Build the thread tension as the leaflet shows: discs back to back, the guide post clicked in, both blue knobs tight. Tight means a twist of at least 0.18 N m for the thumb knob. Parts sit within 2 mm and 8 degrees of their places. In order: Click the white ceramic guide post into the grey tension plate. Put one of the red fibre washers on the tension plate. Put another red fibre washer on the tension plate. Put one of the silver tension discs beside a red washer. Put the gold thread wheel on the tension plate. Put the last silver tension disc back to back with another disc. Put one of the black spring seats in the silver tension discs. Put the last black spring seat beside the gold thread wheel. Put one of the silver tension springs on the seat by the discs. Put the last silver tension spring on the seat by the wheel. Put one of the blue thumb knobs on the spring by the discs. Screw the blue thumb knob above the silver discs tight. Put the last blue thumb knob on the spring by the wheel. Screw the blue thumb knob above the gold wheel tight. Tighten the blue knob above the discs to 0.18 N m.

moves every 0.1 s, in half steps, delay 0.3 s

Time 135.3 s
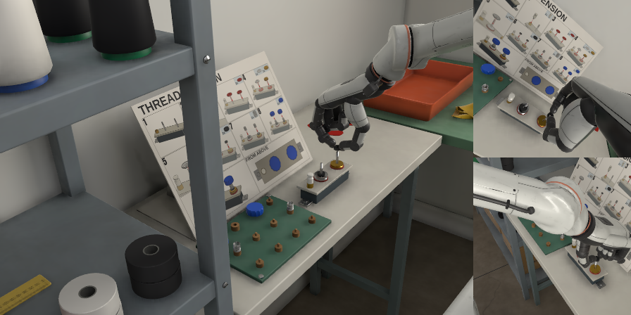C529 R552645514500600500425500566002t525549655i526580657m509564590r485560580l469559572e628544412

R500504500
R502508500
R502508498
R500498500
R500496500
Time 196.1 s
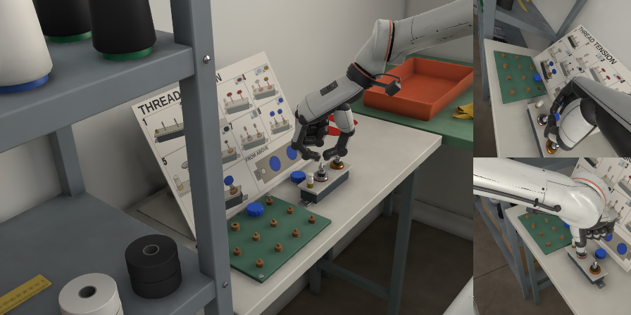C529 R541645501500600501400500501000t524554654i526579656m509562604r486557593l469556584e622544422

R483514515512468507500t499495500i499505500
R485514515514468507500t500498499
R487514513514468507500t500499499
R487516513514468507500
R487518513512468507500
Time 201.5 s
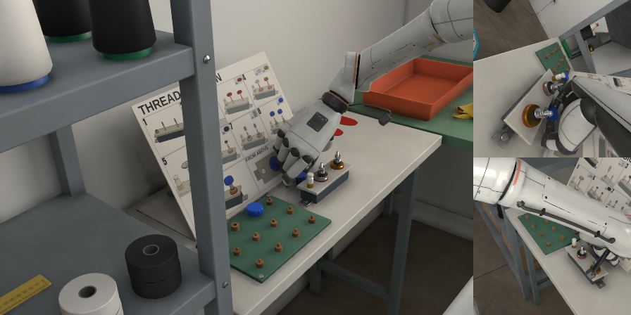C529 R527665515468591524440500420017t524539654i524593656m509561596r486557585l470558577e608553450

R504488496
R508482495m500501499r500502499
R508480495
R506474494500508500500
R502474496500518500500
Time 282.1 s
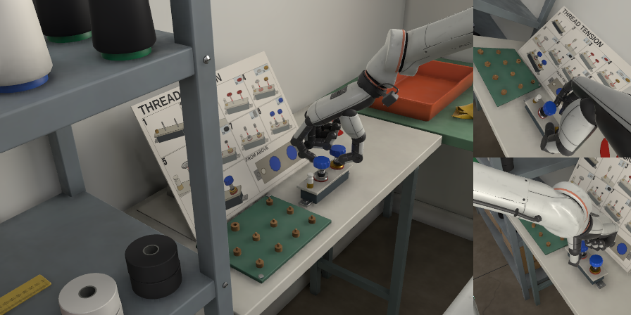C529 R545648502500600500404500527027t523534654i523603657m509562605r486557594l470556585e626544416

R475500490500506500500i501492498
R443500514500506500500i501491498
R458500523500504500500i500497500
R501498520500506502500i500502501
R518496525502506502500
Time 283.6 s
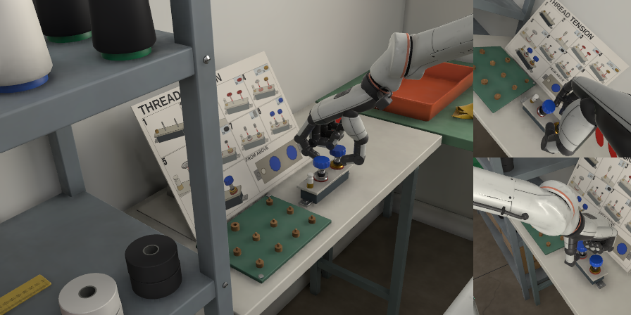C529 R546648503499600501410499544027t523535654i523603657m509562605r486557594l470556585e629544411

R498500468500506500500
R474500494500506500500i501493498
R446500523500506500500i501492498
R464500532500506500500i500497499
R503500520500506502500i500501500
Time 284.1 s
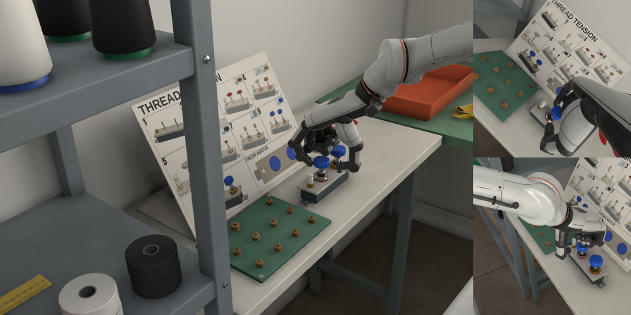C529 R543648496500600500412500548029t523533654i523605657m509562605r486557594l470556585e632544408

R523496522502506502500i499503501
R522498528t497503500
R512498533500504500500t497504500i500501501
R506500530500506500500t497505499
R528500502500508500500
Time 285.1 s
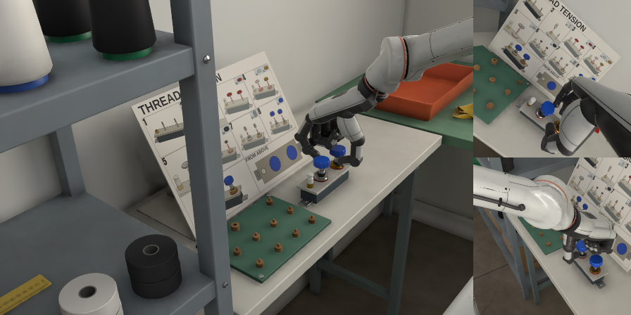C529 R547648502500600500419500559026t522535654i523601657m509562605r486557594l470556585e630544410

R486500467500504500500
R496500470500504500500i501494498
R498500500500506500500
R498500536500506500500i501492498
R500500536i500493498
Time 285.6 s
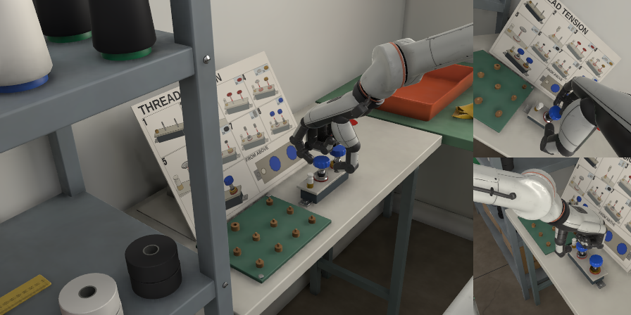C529 R542648496500600500423500563029t523533654i523605657m509562605r486557594l470556585e633545407

R499500516
Ri500502501
hold
R502498500500500500500i499503501
R508496505499500492500
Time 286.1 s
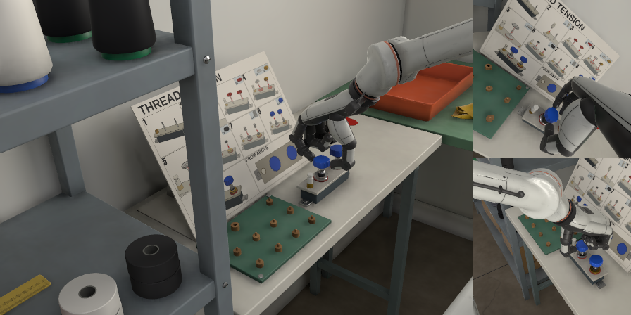C529 R541648501501600500425501566025t523533654i524597655m509562605r486557594l470556585e631544410

R515496513499502482500
R521498515500502474500
R525502512500502472500
R524510504500502472500
R520514495500502472500
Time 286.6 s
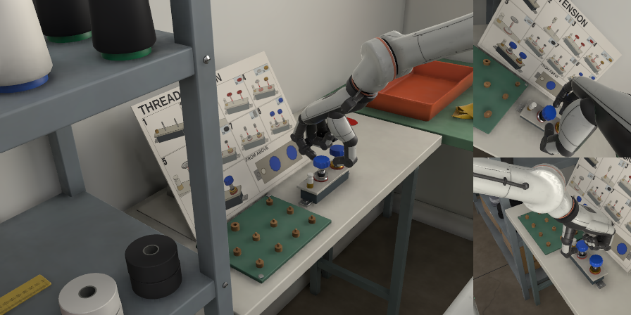C529 R544648503509600499426507566027t523533654i523600656m509562605r486557594l470556585e630544411

R515514491499500480500
R511512485
R509508485500500498500
R507504486
R503500492
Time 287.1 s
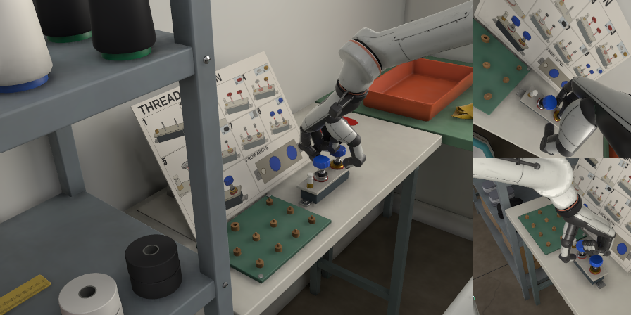C529 R551650502530595498430523567027t523533654i523600656m509562605r486557594l470556585e626544416

hold
hold
R502500500
hold
hold
R500500498
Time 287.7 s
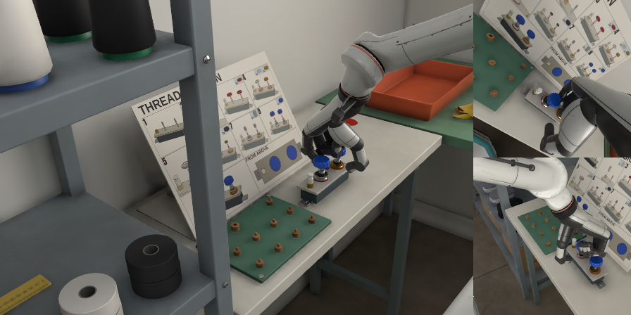C529 R551651500531595499430523567027t523533654i523600656m509562605r486557594l470556585e627544415

R500500494
R501498492
R500498494
R500500494
R498500496
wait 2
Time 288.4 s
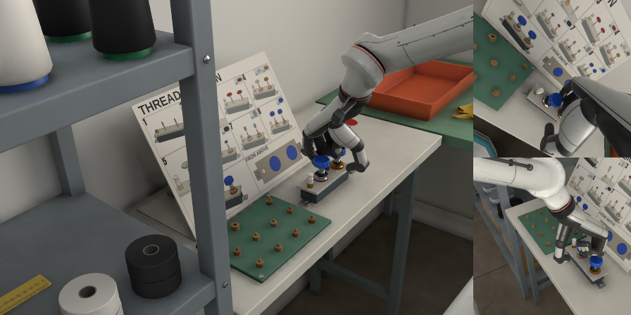C529 R551651499531595499430523567027t523533654i523600656m509562605r486557594l470556585e628544414

R500500498
hold
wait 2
R504498504
R503498508
R501498514
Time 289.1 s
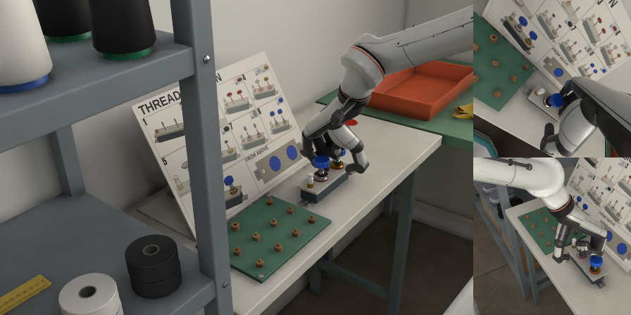C529 R551651498531595498430524567027t523533654i523600656m509562605r486557594l470556585e628544414

R499498518
R497492520
R493488520500500502500
R487484513501500512500
R482482507500498524500
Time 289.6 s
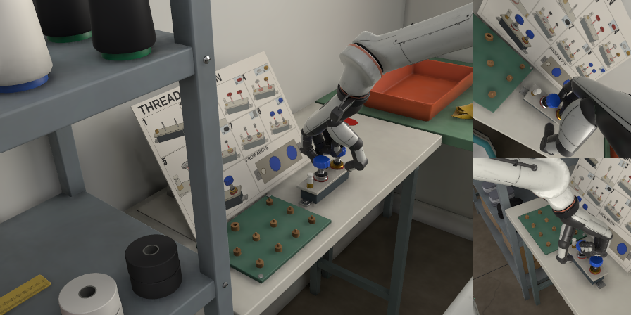C529 R551651501531595498430524567027t523533654i523600656m509562605r486557594l470556585e626544415

R478484497502498528500
R479492491502498528500
R481498487502498528500
R487500487502498526500
R493500489501500516500
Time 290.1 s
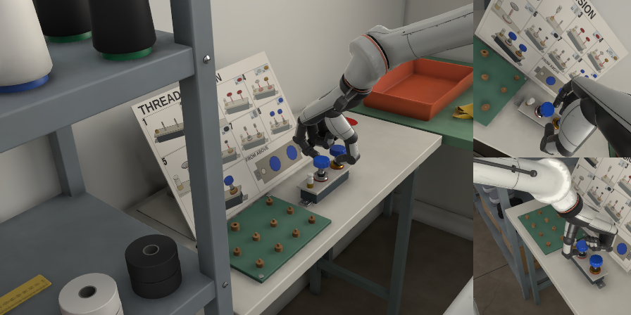C529 R545648503515599499426512566027t523533654i523600656m509562605r486557594l470556585e628544414

hold
hold
hold
R506500472500498502500
R509500452500496502500
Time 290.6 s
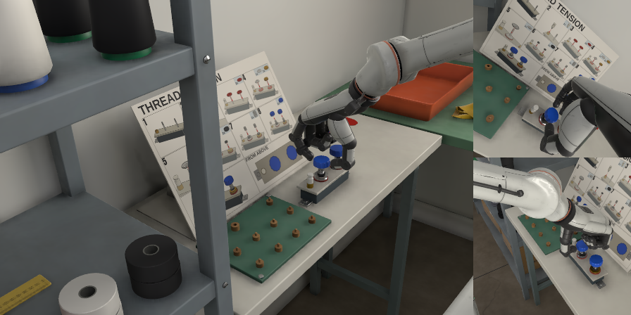C529 R542648501501600500425500566027t523533654i523600656m509562605r486557594l470556585e631544410

R508500474500494500500
R507502509498494498500i501495499
R514502527498494500500i501493498
R522500528498494500500i501493498
R529500520500494500500
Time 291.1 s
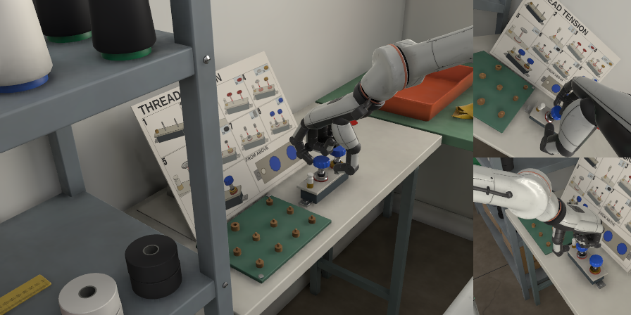C529 R542648496500600501423500563029t523533654i523605657m509562605r486557594l470556585e635545406

R525500516500496500500i501492498
R490500527500496500500
R453500539500494500500i501493498
R459500517500494500500i500499500
R485500485502494502500i499503501
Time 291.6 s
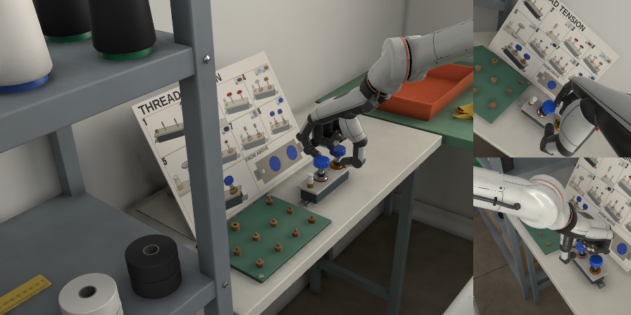C529 R547648502500600500419500559027t523533654i523600656m509562605r486557594l470556585e632544408

R490498469502496502500t502502500i499504501
R484500471500496500500
R475500478500496500500t504503500
R477500482500494502500
R514500475500494500500t502505499
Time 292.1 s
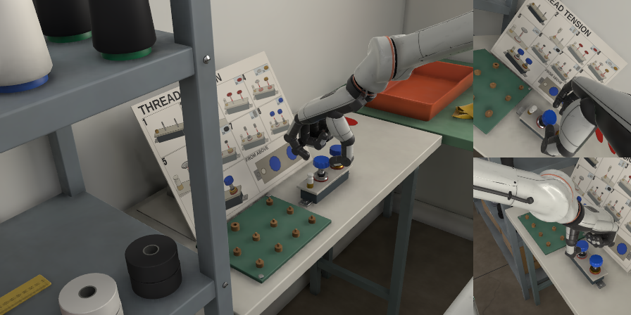C529 R539648502500600500416500555029t521531655i523600656m509562605r486557594l470556585e628544413

R552500465500494500500t501505499
R545498485t499502499
R517500515500496500500t498499500
R510502533498494498500i500495499
R518500533498494500500i500495499
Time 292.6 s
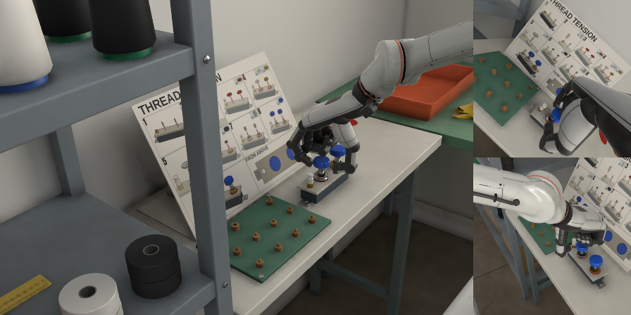C529 R541648496500600500414500550026t525534655i523600656m509562605r486557594l470556585e632544408

R526502524500494500500i501494499
R523502520500496500500i501493499
R484500525500496500500i501492499
R448500531500494500500
R457500511500494498500i500499500
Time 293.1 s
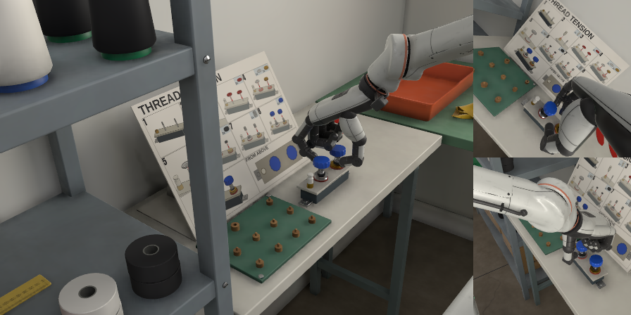C529 R546648502500600500411500545028t523533655i523604657m509562605r486557594l470556585e629544411

R487500483500494500500i500503500
R496498468502496502500
R488500467500496502500
R478500472500496500500t504502499
R479500479500496500500t504504499
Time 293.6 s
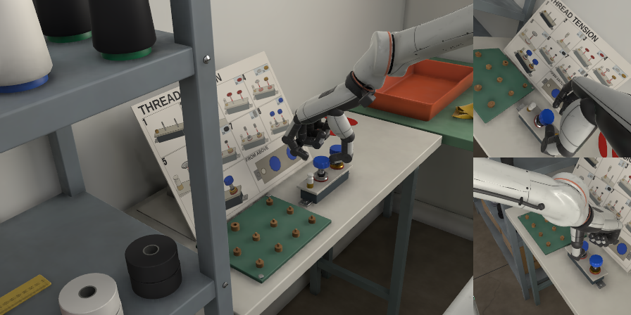C529 R540648504500600500409501540028t521531655i524599656m509562605r486557594l470556585e625544417

R518500475500494500500
R558500476500494500500t500505499
R547498493500496502500t499501500
R513498519498494500500t498499500
R504500534498494498500i499496499
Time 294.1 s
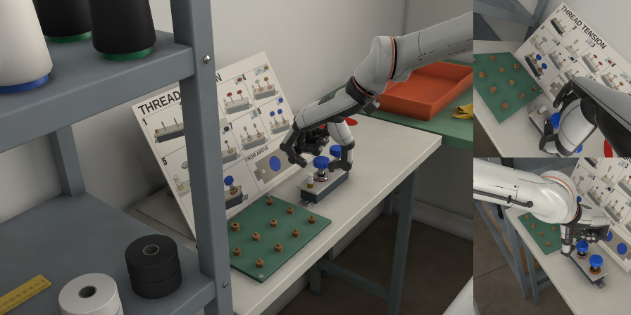C529 R540648497500600500407500536026t525534654i524600656m509562605r486557594l470556585e628544413

R512500535498496498500i499495499
R522500528500496500500
R521502523500496500500i500494499
R482500523500494500500
R443500520500494500500i500494498
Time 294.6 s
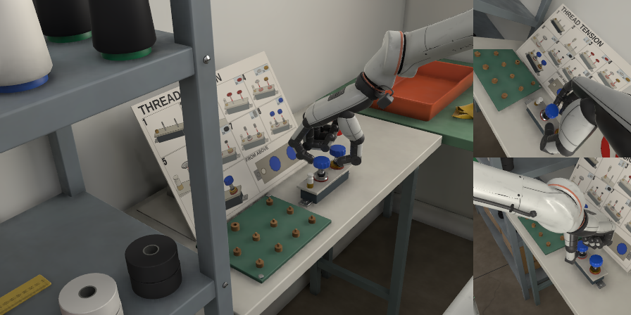C529 R544648501500600500405500531028t523533654i523604657m509562605r486557594l470556585e627544414

R456500503500496500500i500499499
R491500479500496500500i500502500
R502498466502494502500
R494498466502494502500t503502500
R484498471500496502500
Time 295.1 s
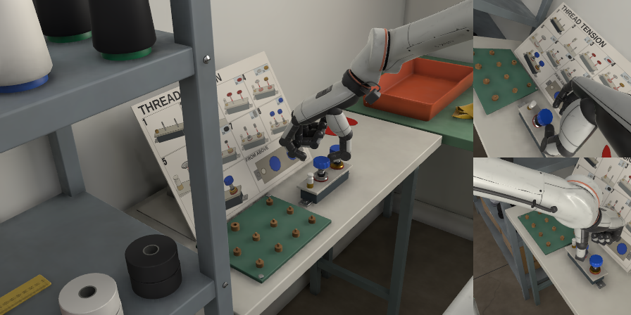C529 R539648505501600499403501526027t521531655i524598655m509562605r486557594l470556585e622544422

R484500475498496500500t503504499
R522500477500496500500
R559500482500494500500t501506499
R546498501500494500500t500501500
R513500521498494500500t499499500
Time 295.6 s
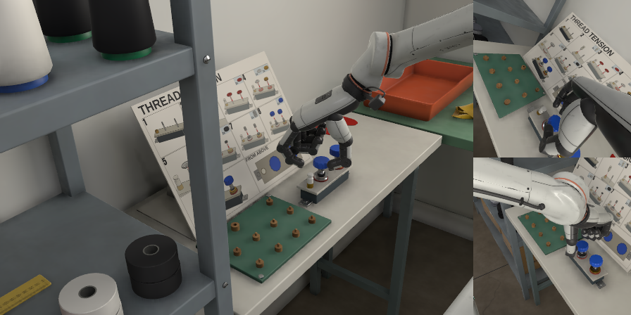C529 R537648498500600500402500521030t524530655i524600656m509562605r486557594l470556585e625544418

R500502534498496498500
R508500537498496498500
R518500533500496500500i499496499
R518500529500496500500i499494499
R479500521500494500500i500493499
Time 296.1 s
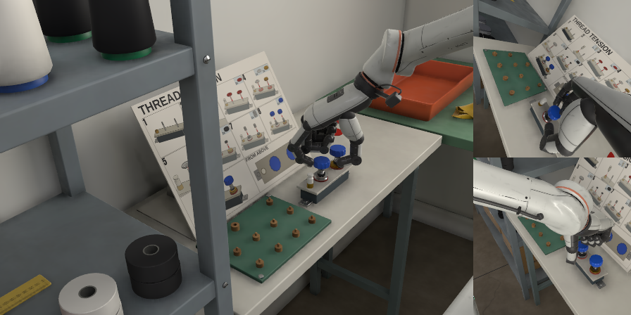C529 R543648500500600500401500515028t524533654i524603657m509562606r486557594l470556585e625544417

R441500510500494500500i500493499
R454500495502494500500i500499500
R495500480502496500500i500502500
R506498468500496502500
R500500464500496502500
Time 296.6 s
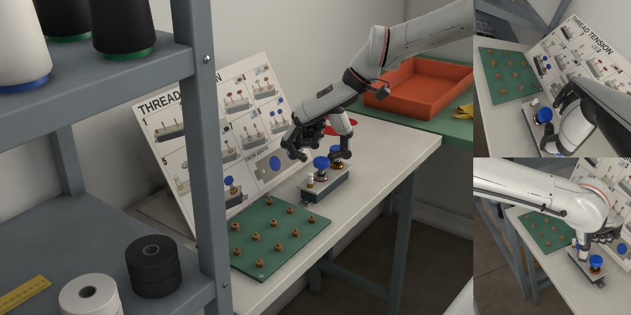C529 R538648506501600499400501510027t523531655i524597656m509562606r486557594l470556585e621545425

R490498467500496500500t503503500i500501500
R486500471500496500500
R504498498500494500500t504505499
R526498524t502506498
R524498524498498500500t500505498
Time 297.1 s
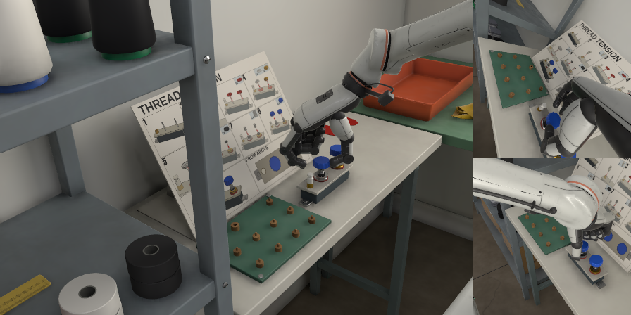C529 R538648499500600500400500505030t522529656i524600656m509562605r486557594l470556585e622544422

R511498509t499502499
Rt499499500
R502500500t499498501
Rt499498501
hold
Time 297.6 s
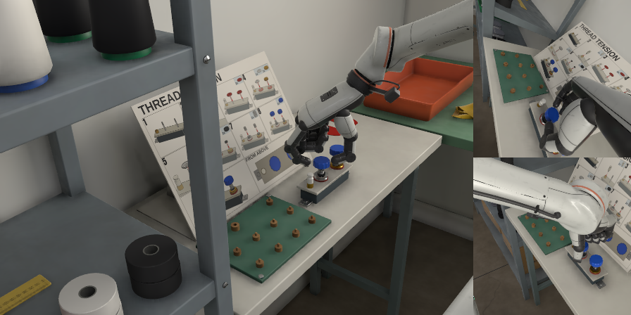C529 R541648501500600500400500502025t525535654i524600656m509562606r486557594l470556585e622544423

Rt500506500i500495500
hold
Ri500495500
Rt500503500i500495500
Rt500497500i501495500
Rt500503498i501495498m500500498r500500498l500500498
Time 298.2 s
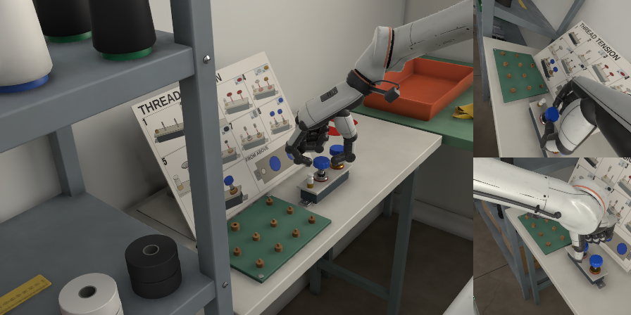C529 R541648501500600500400500502020t524538655i524597656m509562605r486557594l470556585e622544423

Rt501510496i502490495m500499495r500500496l500500496
Rt501516494i502485492r500500496l501500496
Rt501514495i502486494m500500495r500500496l501501496
Rt502515495i503484494m500500495r500500496l501501496
Rr500500496
Rm500500496r500501496l500501497
Rm500500496r500501496l500501497
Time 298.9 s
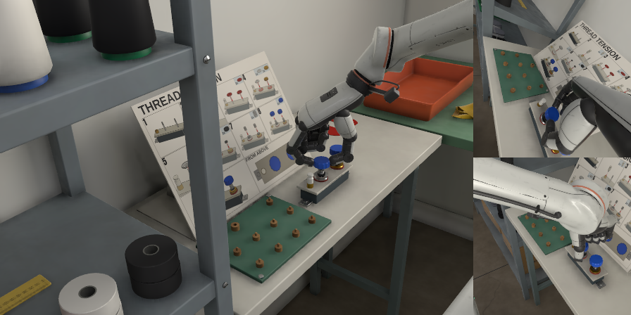C529 R541649501500600500400500502015t524541653i524593655m509561600r486557589l470556580e622544423

R502498498500508500500
R502498498502524500500m500501496r499501496l500501497
R502498498502534500500
R502498500502538500500
R502498500502538502500m500502498r500502499l500501499
